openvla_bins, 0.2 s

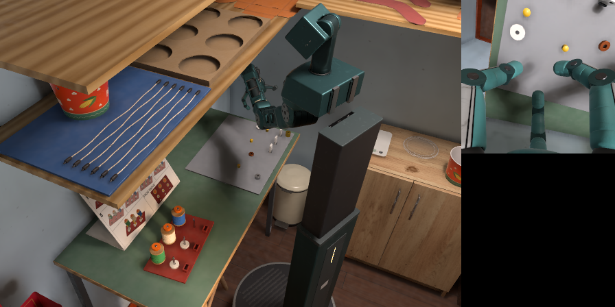R 120 -227 2033, -1 75 66, -57 54 -62, 46, tips 0 -31 152, 27 16 152, -27 15 152. Base. Camera 2223, 1 -75 -66

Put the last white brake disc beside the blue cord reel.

144 115 145 127 134 136 79 128 128 128 128 128 128 128 128 128 128 128 128
